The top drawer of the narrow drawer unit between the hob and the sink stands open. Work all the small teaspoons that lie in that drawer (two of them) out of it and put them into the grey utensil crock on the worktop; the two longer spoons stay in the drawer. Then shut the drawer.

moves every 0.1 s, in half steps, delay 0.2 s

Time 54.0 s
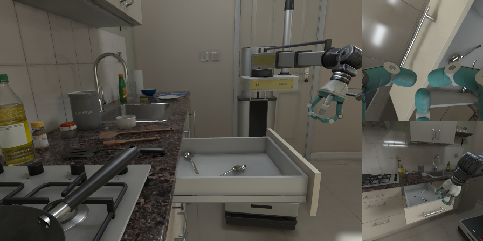C515 R623558448455588487411457513016t500484632i514508632m486508632e648503481

R500506500e500506500
R500516500e500516500
R500528500e500528500
R500540500e500538500
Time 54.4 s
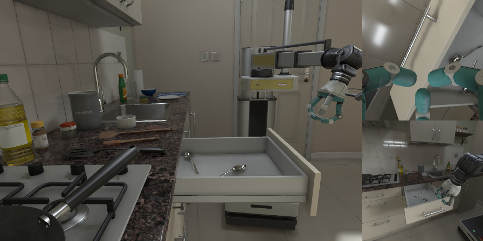C515 R623559448455589487411457513016t500484632i514508632m486508632e648505481

R500548500e497544501
R500556500e494544498
R500556500e494544498
R500554500e498544499
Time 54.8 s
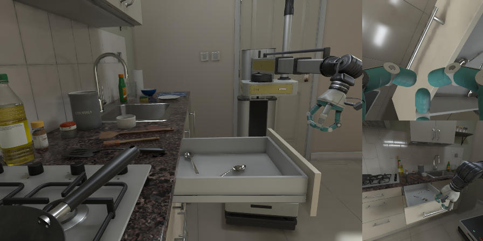C515 R623569448456589487410458513016t500484632i514508632m486508632e647514481

R500552500e500544500
R500554500e498544499
R500552500e500544500
R500554500e498544499
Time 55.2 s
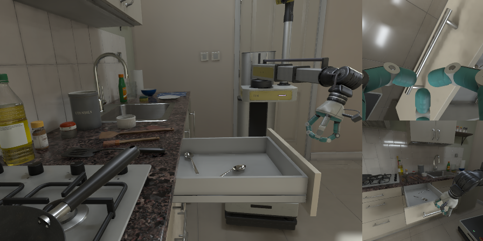C515 R623579448457589487410458513016t500484632i514508632m486508632e647524481

R500552500e500544500
R500554500e498544499
R500554500e500544500
R500552500e500544500
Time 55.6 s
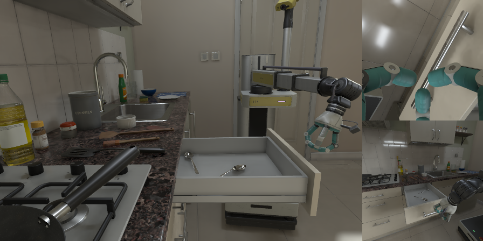C515 R623589448457589487410458513016t500484632i514508632m486508632e647534481

R500552500e500544500
R500552500e500544500
R500550500e502544501
R500540500e505544503
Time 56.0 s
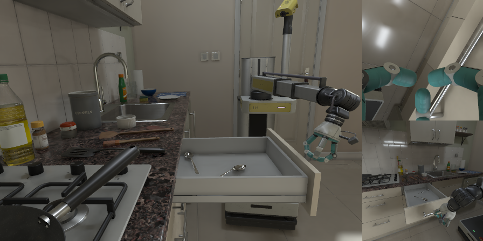C515 R623599448457589487410458513016t500484632i514508632m486508632e647544481

R500528500e505532503
R500512500e502514501
R500502500
hold
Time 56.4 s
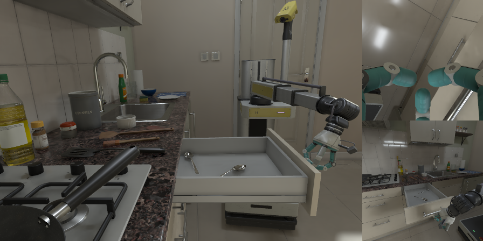C515 R623605448455588487411457513016t500484632i514508632m486508632e648551481

hold
R489500502
R477500502
R468500501
R463500502
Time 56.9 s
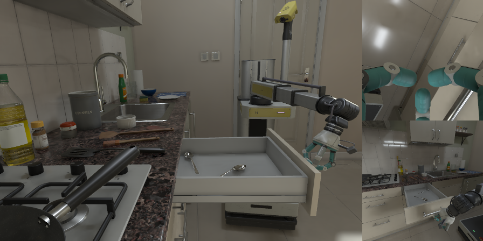C515 R621605448455588487411457513016t500484632i514508632m486508632e646550481

R457500504
R456500503
R446500503
R430500505
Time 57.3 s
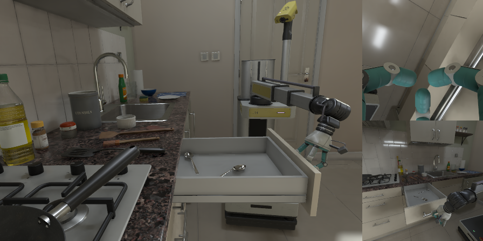C515 R613605448456589487411457513016t500484632i514507632m486507632e638550482

R416500506i501502501m500501501
R403500507
R396500507i501503501
R396500507
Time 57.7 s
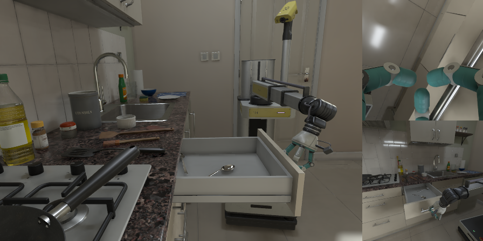C515 R598605449455588487411457513016t500484632i513506632m486507632e624550483

R398500508m500502500
R399500507i500503501m500501500
R399500507
R399500507i500503501
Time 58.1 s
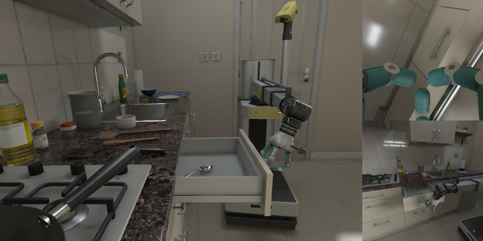C515 R575605451455589487411457513016t500484632i514507632m486508633e604550484

R399500507
R399500507
R399500507i500503501
R400500508
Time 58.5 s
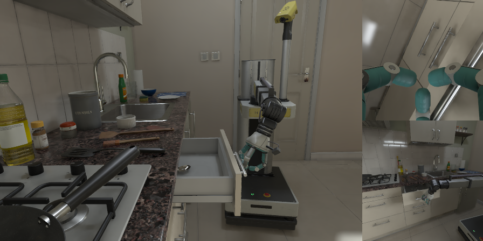C515 R553605452455589487411457513016t500484632i514508633m486508633e585550485

R400500508
R400500508
R406500506
R416500506
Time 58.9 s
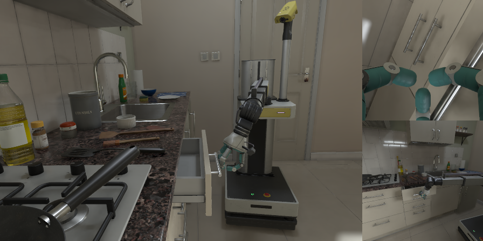C515 R532605454455588487411457513017t500484632i514508633m486508633e566550486

R429500504i500502500
R437500505
R449500506i500501500
R457500504500500500500i500501500
